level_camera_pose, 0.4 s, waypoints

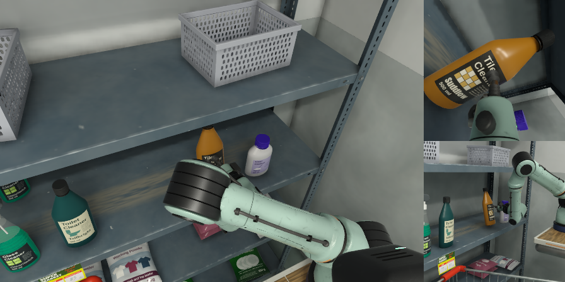R 46 748 721, -50 0 86, 17 -98 10, 0. Camera 1810, 3 69 73, 100 -5 0
R511687430450500586517402510000

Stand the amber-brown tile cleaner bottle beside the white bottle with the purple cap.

R511690430450499586517402509000
